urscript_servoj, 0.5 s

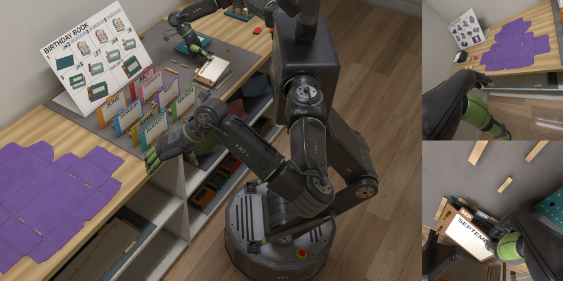R joints 78 63 -104 65 -64 103 -145, 327 -407 854, -82 55 -19, 11 -17 -98, 0, tips 16 43 123, 21 54 125, 5 52 125, -12 51 120, -28 51 109. L joints 91 88 -62 119 85 -84 31, 402 390 1098, 0 0 -100, -100 0 0, 96, tips 15 12 123, 21 -106 124, 4 -106 125, -13 -107 122, -28 -104 102. Torso joints 396. Base. Camera 274 1145 1990, 2 -69 -73, -100 -2 -2
servoj([1.3616, 1.0985, -1.8150, 1.1268, -1.1101, 1.7913, -2.5254]) # right
rq_move(255) # right
set_thumb([0.016, 0.043, 0.123]) # right
set_index([0.021, 0.054, 0.125]) # right
set_middle([0.005, 0.052, 0.125]) # right
set_ring([-0.012, 0.051, 0.120]) # right
set_little([-0.028, 0.051, 0.109]) # right
servoj([1.5835, 1.5385, -1.0734, 2.0711, 1.4891, -1.4591, 0.5380]) # left
rq_move(0) # left
set_thumb([0.015, 0.012, 0.123]) # left
set_index([0.021, -0.106, 0.124]) # left
set_middle([0.004, -0.106, 0.125]) # left
set_ring([-0.013, -0.107, 0.122]) # left
set_little([-0.028, -0.104, 0.102]) # left
set_torso([0.396])
set_base([0.000, 0.000, 0.0000])

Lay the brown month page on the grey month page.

servoj([1.4150, 1.0613, -1.8931, 1.1358, -1.1438, 1.8219, -2.4245]) # right
set_thumb([0.015, 0.043, 0.123]) # right
set_index([0.021, 0.053, 0.125]) # right
set_middle([0.005, 0.051, 0.125]) # right
set_ring([-0.012, 0.050, 0.120]) # right
set_little([-0.028, 0.050, 0.109]) # right
servoj([1.5864, 1.5358, -1.0708, 2.0684, 1.4907, -1.4645, 0.5373]) # left
set_torso([0.394])
